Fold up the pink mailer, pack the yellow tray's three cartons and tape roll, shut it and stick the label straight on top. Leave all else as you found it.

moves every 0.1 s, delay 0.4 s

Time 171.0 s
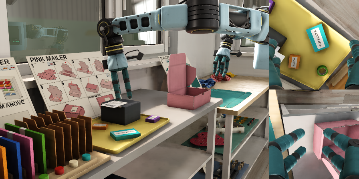C511 R611549624474591468452458422031t519477631i519524632m481523631r481477631e702495649 L490550486516599495510493401111t518566631i519431630m481430629r481570629e547486454

Lt500496500i500505500m500504500r500496500
Lt500497500i500504500m500504500r500496500
Lt500496500i500506500m500505500r500494500
Lt500485500i500524499m500523499r500476500
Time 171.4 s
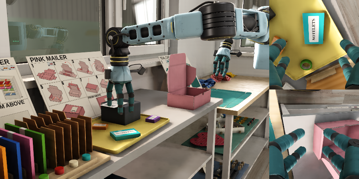C511 R611549624474591468452459422031t519477631i519524632m481523631r481477631e702495650 L487557479500600500539500408088t518551631i519446631m481447631r481554631e554491444

L501508500t500496500i500507500m500506500r500494500
L501524500t500504500i500495500m500496500r500504500
L501537500r500510499
L501543500
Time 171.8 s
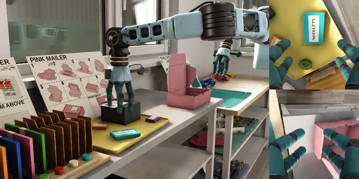C511 R611549624474591468452458422031t519477631i519524632m481523631r481477631e702495650 L487557479500600500540500408076t518547631i519454631m481453632r481547631e554491443

L501540500m500497499
L501536500
L501529499
L501523500
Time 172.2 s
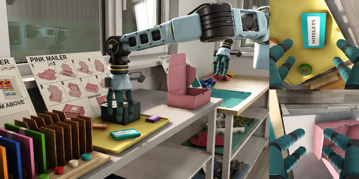C511 R611549624474591468452458422031t519477631i519524632m481523631r481477631e702495650 L487565479500600500539500408075t518547632i519455631m481455632r481546631e553492444

L501515499
L501508500
hold
hold
